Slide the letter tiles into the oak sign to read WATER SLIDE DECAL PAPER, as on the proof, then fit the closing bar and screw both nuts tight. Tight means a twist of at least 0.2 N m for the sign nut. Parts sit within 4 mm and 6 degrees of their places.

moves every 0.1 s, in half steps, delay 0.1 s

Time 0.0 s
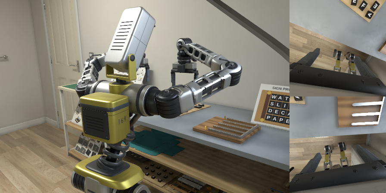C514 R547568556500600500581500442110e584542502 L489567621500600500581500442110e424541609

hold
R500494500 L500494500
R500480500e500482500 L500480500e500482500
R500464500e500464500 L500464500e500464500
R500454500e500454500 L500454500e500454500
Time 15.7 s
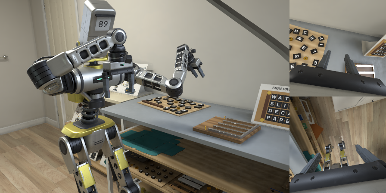C514 R471556486500600500429500430110e411530458 L585571642548584524560489421044e540563574

L481568603481502540500e545448603
L481566603483504541500e537474621
L481564603483504541500
L482560595484504537500
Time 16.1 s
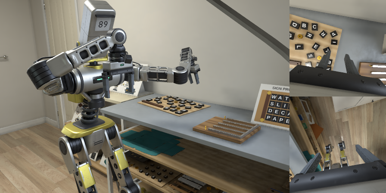C514 R471556486500600500429500430110e411530459 L581586665521597509560495420044e548555598

L484550581488504532500
L489532553493504521500
L493516527496502511500
L499504510
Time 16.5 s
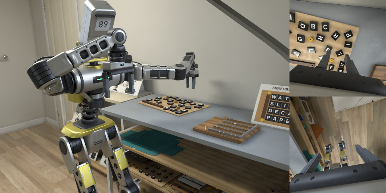C514 R471556486500600500429500430110e411530459 L578596679501600500558500419044e547556616

hold
hold
hold
L504510506503510497496
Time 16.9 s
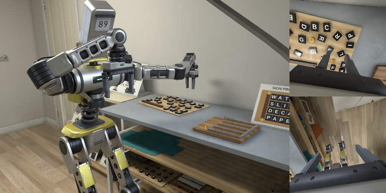C514 R471556486500600500429500430110e411530459 L578596680500600500558500419044e547556616

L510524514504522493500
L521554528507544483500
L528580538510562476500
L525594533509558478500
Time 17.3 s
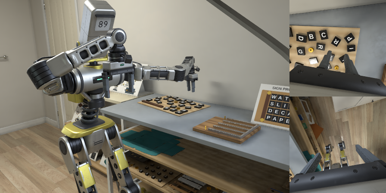C514 R471556486500600500429500430110e411530459 L581604684509600503537499407040e547558617

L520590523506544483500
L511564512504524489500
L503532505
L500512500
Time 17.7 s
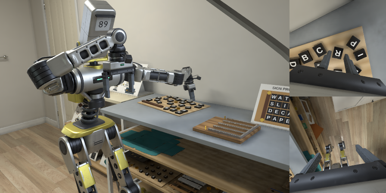C514 R471556486500600500429500430110e411530459 L584620689521598502511500401040e545565621

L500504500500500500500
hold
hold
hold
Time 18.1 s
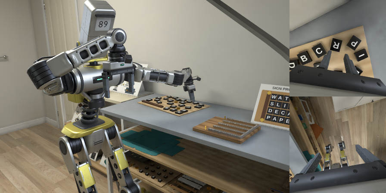C514 R471556486500600500429500430110e411530459 L584621689521598503511500401040e545566621

L500494500
L500488500
L506490502
L513498506500502500500
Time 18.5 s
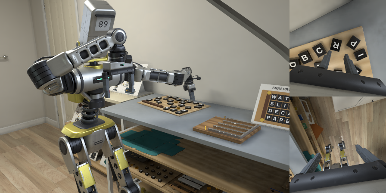C514 R471556486500600500429500430110e411530459 L584620689521598503511500401040e545565620

L527508515499504502500
L538512520
L527508515500502500500
hold
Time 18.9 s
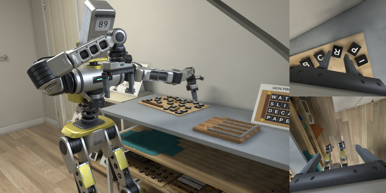C514 R472556486500600500429500430110e411530459 L591621692520598502509500400040e543564629

hold
L500500500
hold
L502504501
L502510501
